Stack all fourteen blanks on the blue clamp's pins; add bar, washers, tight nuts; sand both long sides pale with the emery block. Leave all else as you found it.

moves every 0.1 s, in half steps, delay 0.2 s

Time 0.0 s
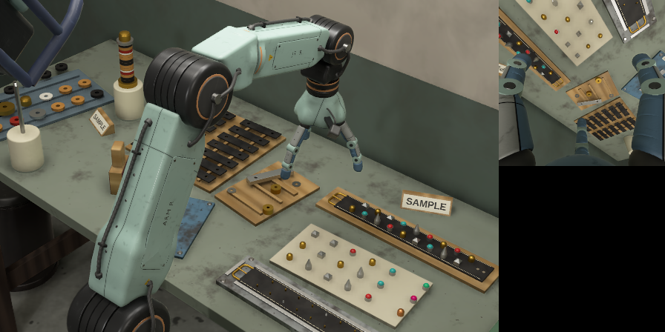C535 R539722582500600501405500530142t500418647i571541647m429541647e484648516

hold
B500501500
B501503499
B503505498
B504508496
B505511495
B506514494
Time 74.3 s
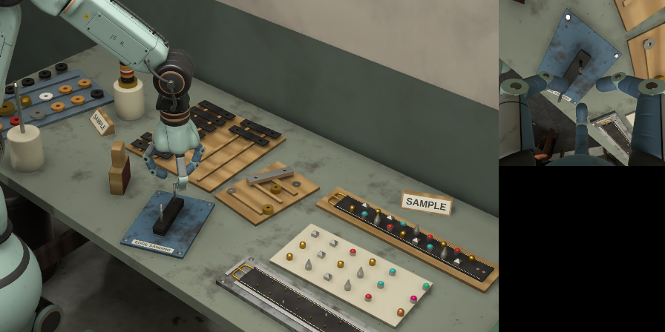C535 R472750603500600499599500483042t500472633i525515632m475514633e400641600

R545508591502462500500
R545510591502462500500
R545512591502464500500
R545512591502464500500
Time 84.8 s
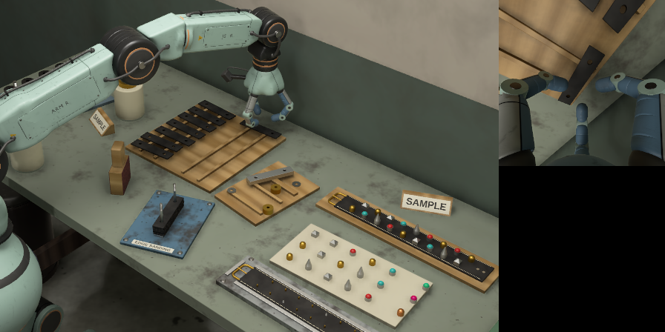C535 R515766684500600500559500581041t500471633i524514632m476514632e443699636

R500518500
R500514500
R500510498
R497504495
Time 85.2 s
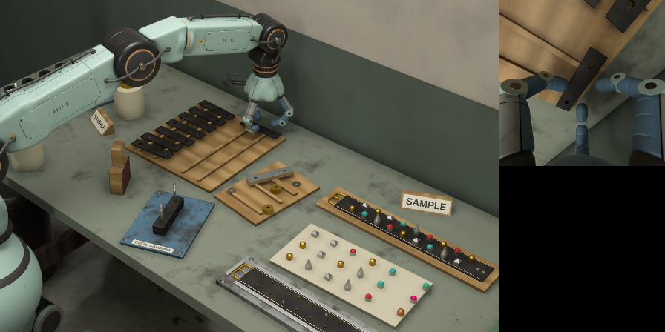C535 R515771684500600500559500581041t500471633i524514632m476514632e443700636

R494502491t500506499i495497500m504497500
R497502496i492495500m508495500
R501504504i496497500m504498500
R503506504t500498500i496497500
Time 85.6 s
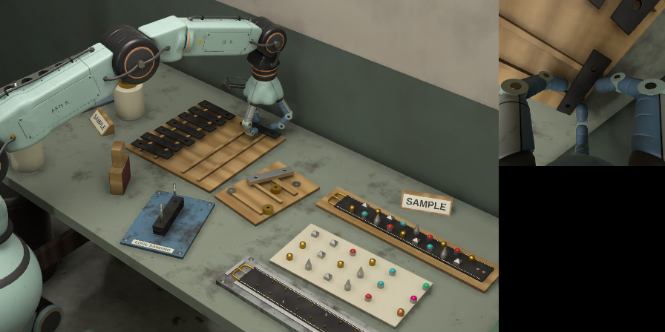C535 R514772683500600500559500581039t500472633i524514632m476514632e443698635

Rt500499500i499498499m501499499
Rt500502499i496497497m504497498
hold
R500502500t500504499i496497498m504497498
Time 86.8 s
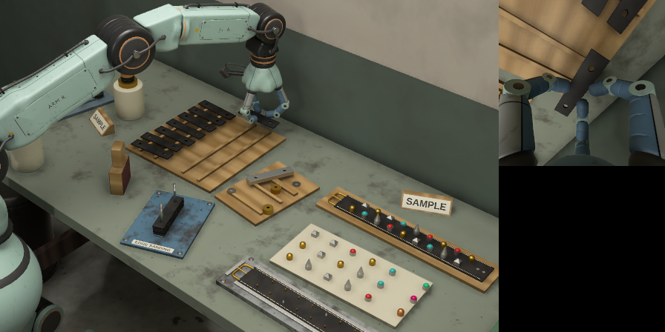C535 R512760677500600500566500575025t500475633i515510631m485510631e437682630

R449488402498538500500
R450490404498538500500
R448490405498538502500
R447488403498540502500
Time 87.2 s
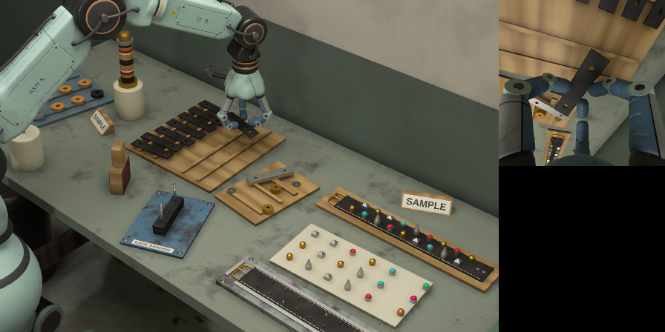C535 R501755656501600500584499554025t500475633i514510631m485510631e426662619

R449488402498540502500
R450490404498538500500
R450492404498538500500
R450492406498538502500
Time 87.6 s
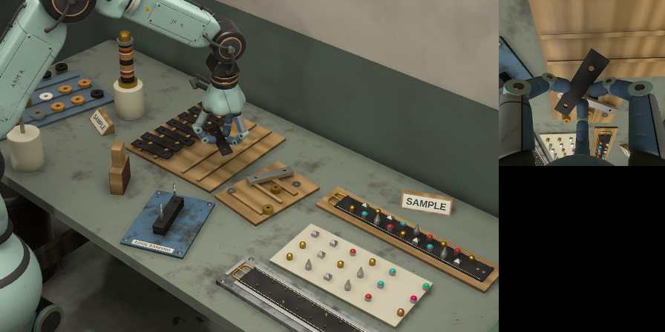C535 R491753638500600500595500530025t500475633i514510631m485510631e418653612

R449494402498538502500
R450496406498538500500
R450500406498538500500
R450502406498536502500
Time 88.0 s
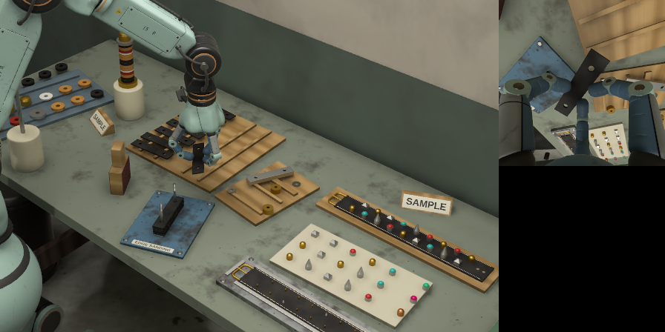C535 R480752617500600500600500502025t500475633i514510631m485510631e407645604

R457504419498532502500
R467504437498526500500
R483502467498514500500
hold
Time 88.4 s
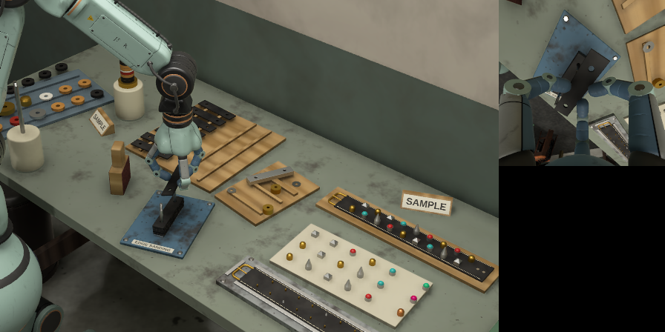C535 R470752597500600500597500475024t500475633i514510631m485510631e399641599

R500500500
hold
R500502500
R502504500501500506500
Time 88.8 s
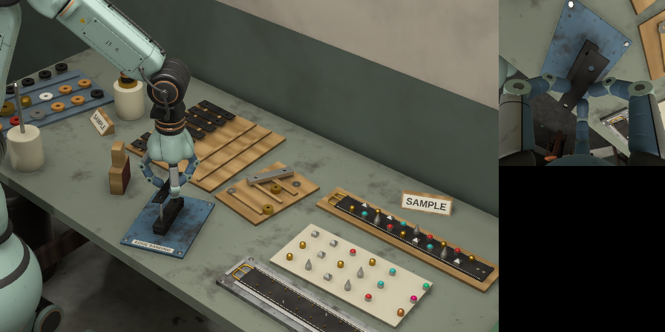C535 R467753593500600500595500469024t500475633i514510631m485510631e397640599

R502508500504498511500
R500510500505498515500
R500510500505498513500
R500506500504500507500
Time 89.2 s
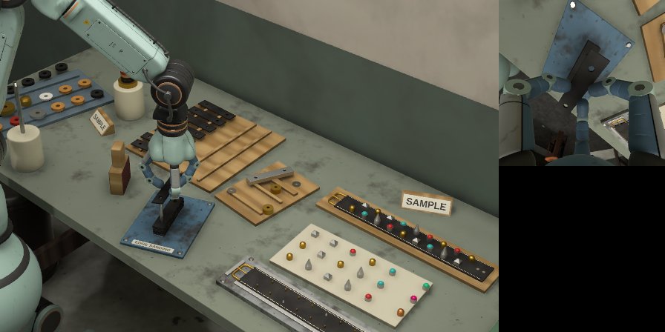C535 R467754593496600501595505470024t500475633i514510631m485510631e400641598

hold
hold
R500504500500498500500
R500508500
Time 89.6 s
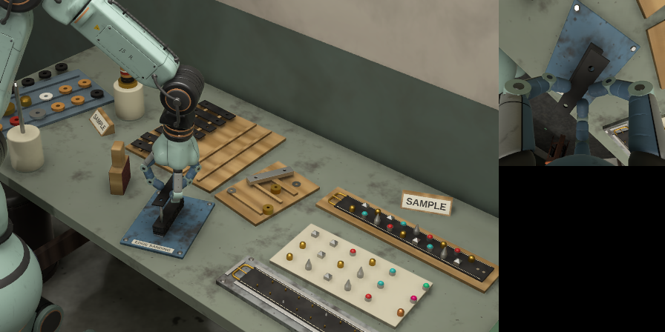C535 R467755593489599503595511470024t500475633i514510631m485510631e404642598

R500512500
R500516500
R498532500
R498546500
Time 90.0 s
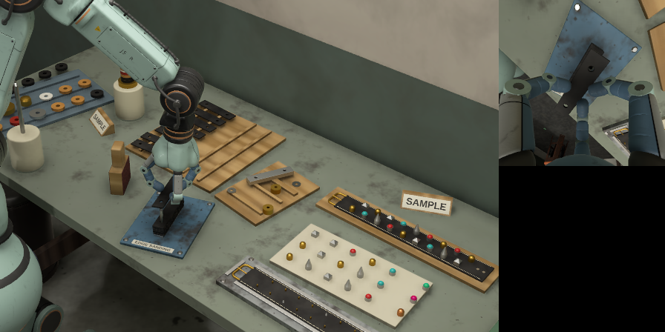C535 R467756593489599503595511471024t500475633i514510631m485510631e405643598

R500548500t500503498i501498500m500499500
R500542500t500499499i506502501m494502501
R500524500t500496500i510504501m490504501
Ri510504501m490504501
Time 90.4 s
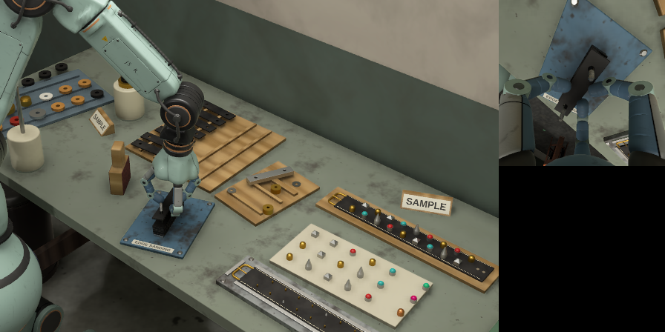C535 R467766593489599503595511471025t500475633i515510631m485510631e411646598

Rt500497500i507503501
Ri503501501
R500494500m499501500
R500468500499500496500
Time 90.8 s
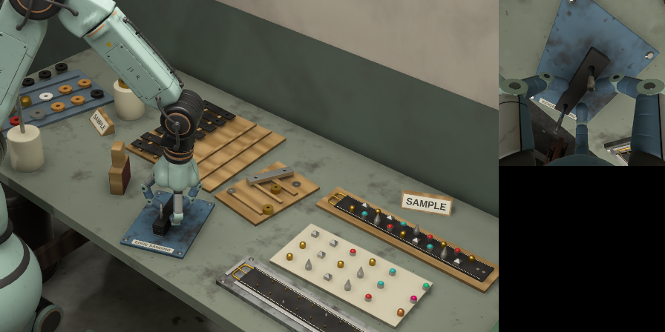C535 R467768593489599503595511471041t500471633i524514632m476514632e412646598

R500438502498500492500
R497422513496494491500
R495424527496486491500
R494452548498476490500
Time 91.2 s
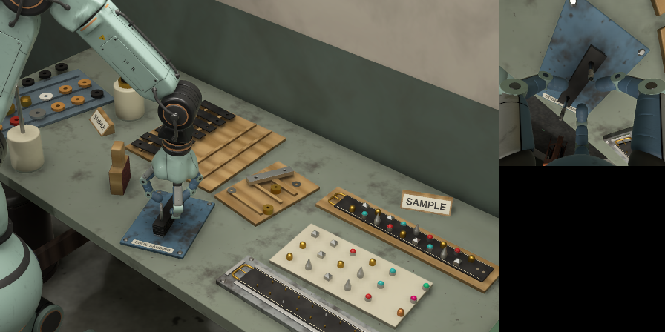C535 R467761593492600503595508471043t500471633i525514633m475515632e406643598

R493484565498468492500
R493500575499462496500
R493502577500462498500
R493500575502462500500
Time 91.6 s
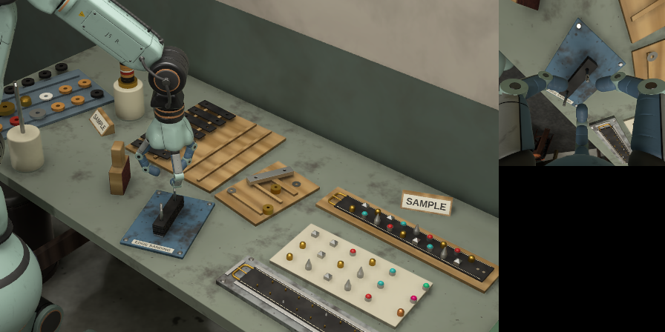C535 R466750602499600500599501487043t500471633i525514633m475515632e395640600

R491500575502462500500
R491500573500464500500
R493500573500464502500
R491502573502462502500
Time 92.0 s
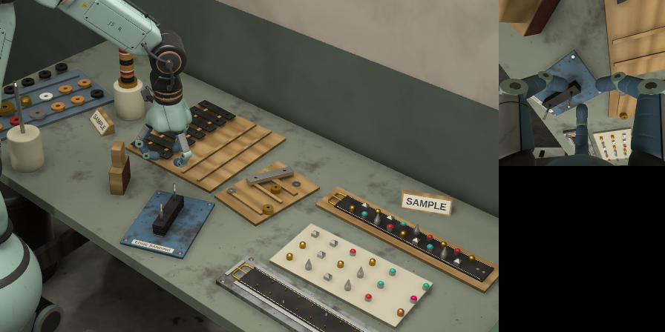C535 R464751619500600499599500516043t500471633i525514633m475515632e394640602

R488506572502462500500
R486510568502464500500
R481516567502464502500
R475522564502462502500
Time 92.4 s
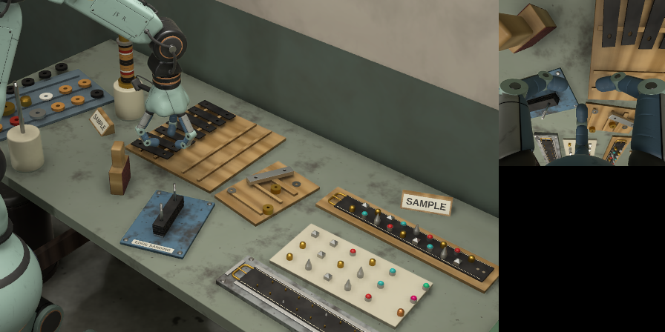C535 R462751635500600499590500543043t500471633i525514633m475515632e396641606

R471528559500464500500
R468538554500462500500
R471544549502462500500
R476544540502466500500
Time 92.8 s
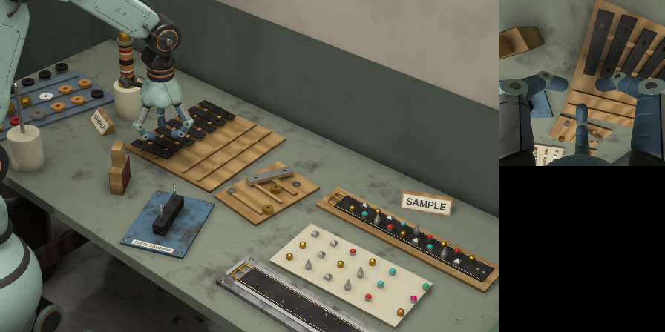C535 R457756649500600499575501566043t500471633i525514633m475515632e398643610

R480542531502472502500
R489526517500484502500
hold
R500500500
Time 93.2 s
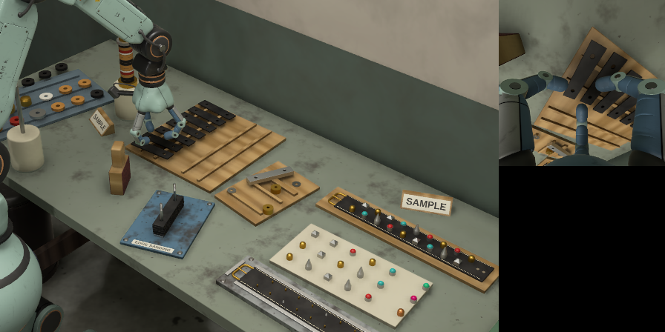C535 R451765658500600500556500583043t500471633i525514633m475515632e401646616

hold
R500502500
R500514500
R500524500
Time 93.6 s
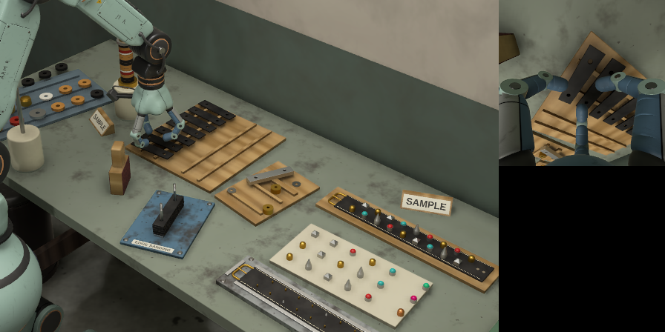C535 R451766659500600500554500584043t500471633i525514633m475515632e402647616

R500524500
R500518500
R500514500
R498510498
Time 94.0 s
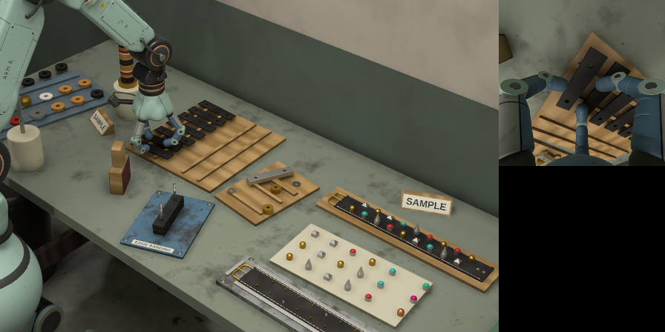C535 R451771659500600499554501584043t500471633i525514633m475515632e404648618

R494506493
R491504486t500506500i495498501m504497501
R494506491500502500500i491495501m509495501
R500506502i495497500
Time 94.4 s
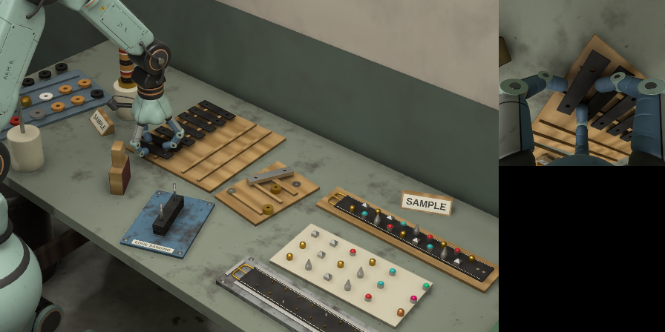C535 R450772658500600500554500584042t500471633i525514633m475515632e404648619

R503506504500500500500t500499500m505497500
Rt500500499i499499499m500499499
Rt500503498i496497498m501498498
Ri495497498m502498498
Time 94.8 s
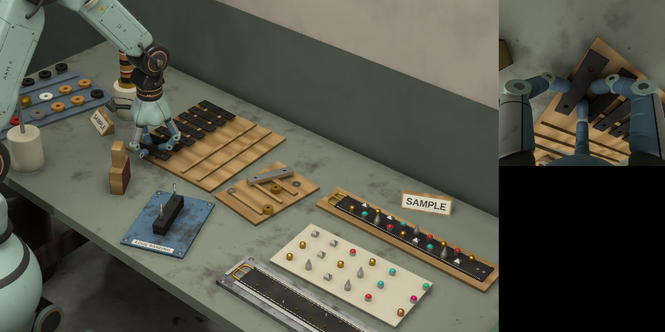C535 R450773657500600500555500584030t500474633i519511632m482511633e404648618

R500502500i496497498
R500496500
R502484500i499497499m502497498
R504456497500502500500t500505498i498496499m503496498
R506432491500506500500
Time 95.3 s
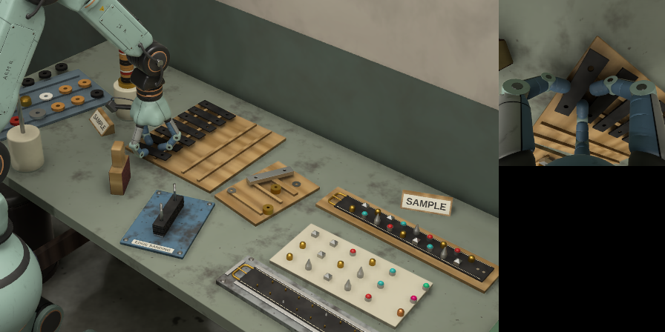C535 R450773657500600500555500584028t500474632i516511631m483511632e404648618

R517426474500518500500
R528434456500530500500
R534454446500536500500i499495498
R533468444498538500500
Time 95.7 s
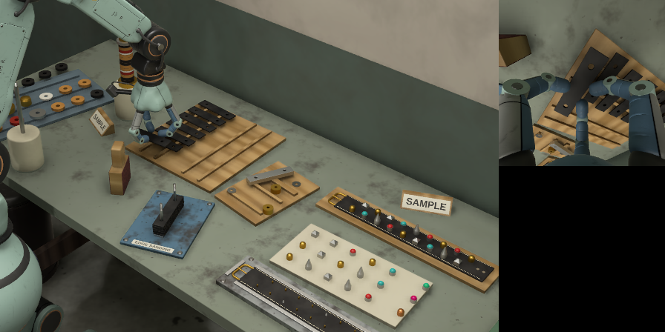C535 R452760654500600500560500580027t500474633i516510632m484510631e399644612

R531478441498540500500
R526484439500540498500t500506497i499495499m501497500
R521490434500540498500
R517494433498538500500
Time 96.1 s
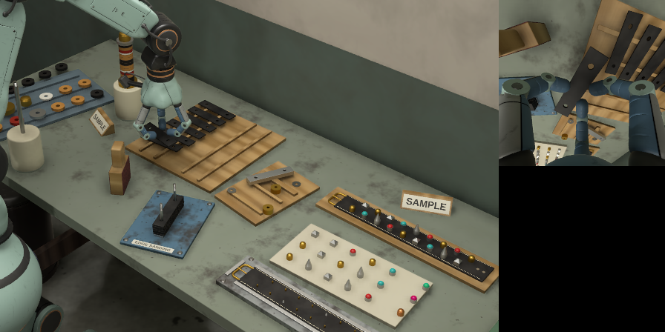C535 R459752642500600500580500560027t500474633i516510632m484510631e396642607

R514496432498538500500
R510498431498538500500
R508502429498538500500
R508504431500538500500m500496499
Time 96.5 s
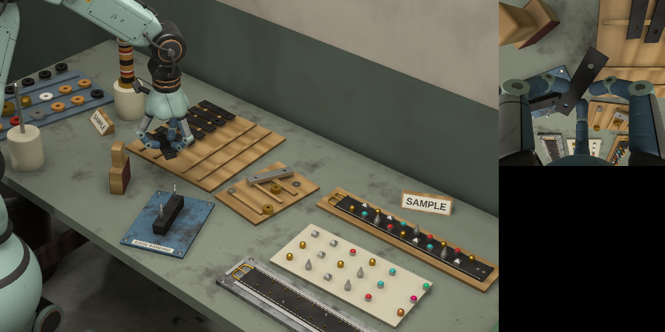C535 R463751628500600500594500534026t500474633i516510632m484510632e395640604

R510504431500538500500
R508504431498538500500
R508504429498538498500t500506497i496497497m504498497
R508504429498538498500
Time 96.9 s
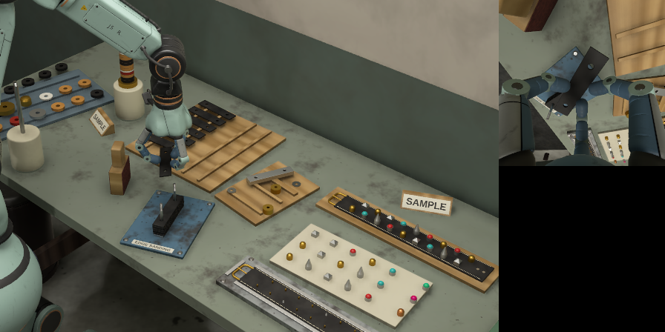C535 R465751612500600501600500505026t500474633i515510632m484509632e395640601

R509506435498534500500
R509506445498530500500
R506504468498518500500i500496499m501497499
R500500490
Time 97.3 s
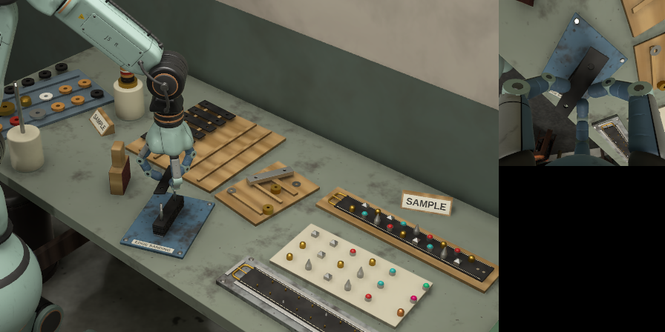C535 R467752597500600500597500477024t500474633i513510630m486510631e396640599

hold
R500500500
R500502500500500500500
R500504498503502505500
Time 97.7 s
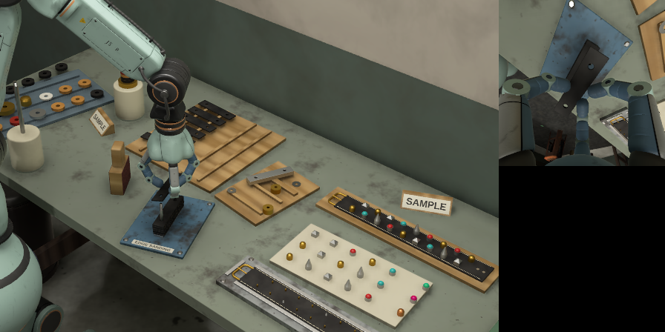C535 R467753593500600500595500469024t500474633i513510630m486509631e397640599

R502508498509502512500
R504510497511500516500i501496500
R504510497509500514500
R500506500506500509500
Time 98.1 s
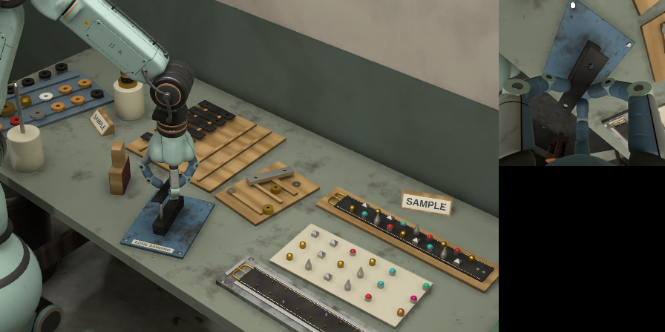C535 R467754593495600503595505468024t500474633i513510630m486509631e400641598

hold
hold
hold
R500504498
